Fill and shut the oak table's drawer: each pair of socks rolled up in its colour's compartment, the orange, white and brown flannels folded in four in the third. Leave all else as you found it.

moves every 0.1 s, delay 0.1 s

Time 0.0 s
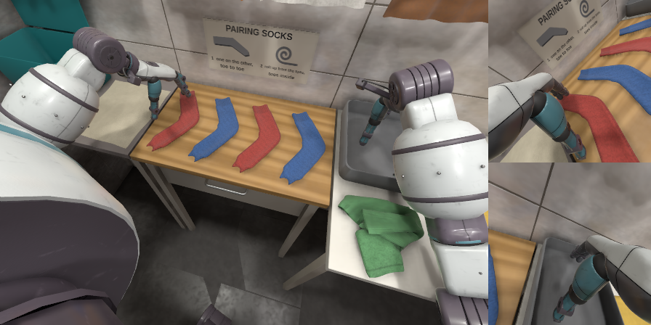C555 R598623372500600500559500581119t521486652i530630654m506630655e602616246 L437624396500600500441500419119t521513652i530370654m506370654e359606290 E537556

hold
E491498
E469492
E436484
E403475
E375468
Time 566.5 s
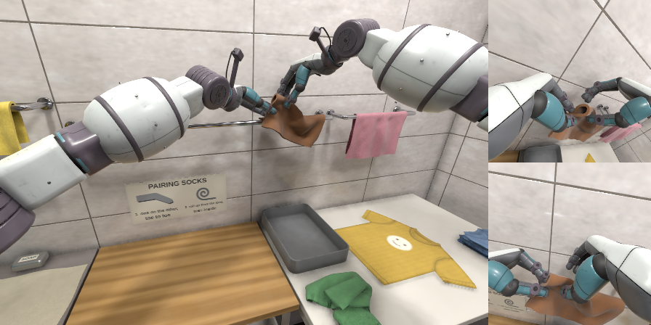C521 R534516437455587518487474596041t521527653i530588655m506588654e627526320 L520525430586544526528501404001t522456654i530435656m506436654e407542310 E485522

hold
hold
R503495499t500499500i500502500m500502500
R506489498
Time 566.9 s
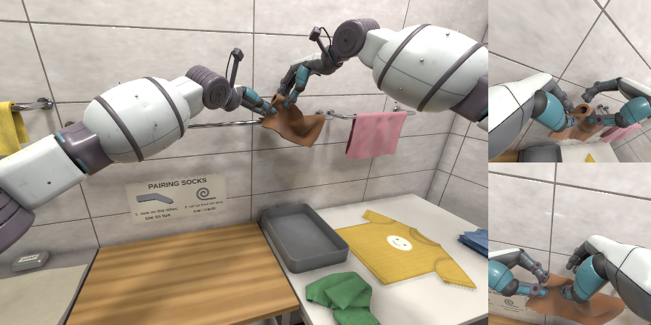C521 R534516437455587518487474596041t521527653i530589655m506588654e627526320 L520525430586544526528501404001t522456654i530435656m506436654e407542310 E485522

R511482496
R514479494501501499500t501499500i500501500m500501500
R517480493503502498500t501495500i500504500m500504500
R519485492505502497500
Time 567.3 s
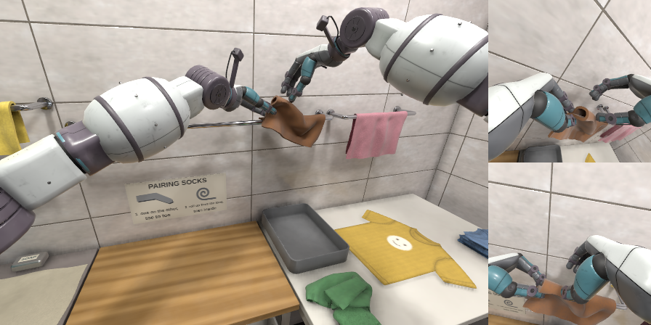C521 R539509435456588519488473595044t521526653i530591655m506591654e629524318 L520525430586544526528501404001t522456654i530435656m506436654e407542310 E485522

R523491491507503495500
R527494491508505494500t500499500e521498481
R527496491509505494500e521500481
R527496490509505494500
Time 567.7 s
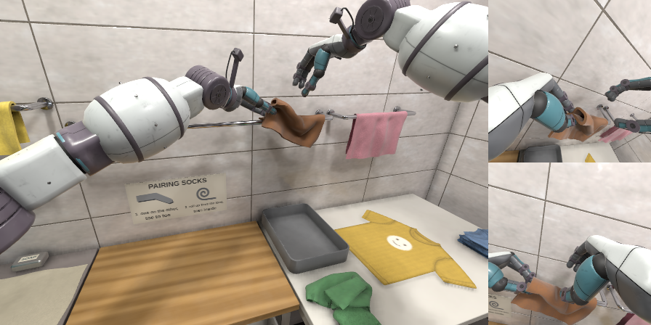C521 R549505432463588531491464593052t522522653i530594655m506594654e636524311 L520525430586544526528501404001t522456654i530435656m506436654e407542310 E485522

R526497490509505494500
R525496491509505494500
R521497493507504495500
R515498495505503496500
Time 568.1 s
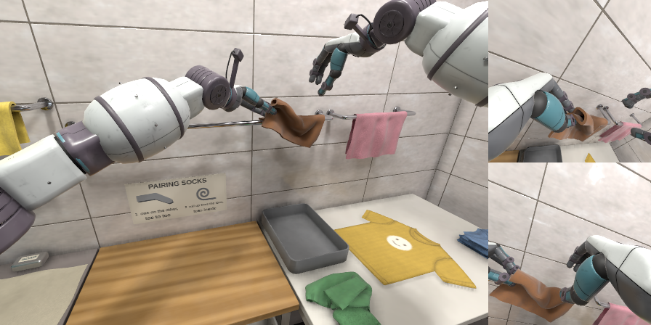C521 R561504429473585545494452588052t522522653i530594655m506594654e644527305 L520525430586544526528501404001t522456654i530435656m506436654e407542310 E485522

R508500497
hold
R499501501500500500500
R499500501
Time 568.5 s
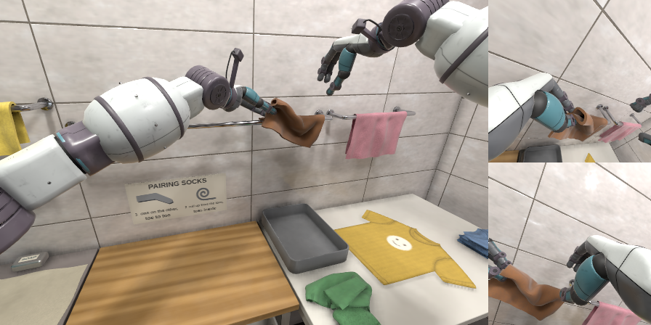C521 R564503428476585548494450586052t522522653i530594655m506594654e645527303 L520525430586544526528501404001t522456654i530435656m506436654e407542310 E485522

hold
L500499499
L502496497
L504491495
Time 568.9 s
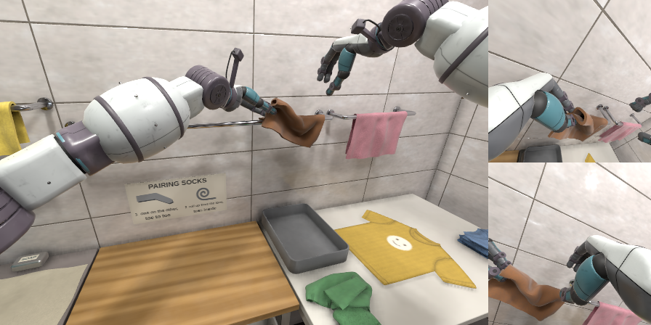C521 R564503428476585548494450586052t522522653i530594655m506594654e645527303 L521525429586544526528501404001t522456654i530435656m506436654e407542310 E485522

L506487491500501502500
L508485488500502504500
L510486485500504507500
L511488484499506509500
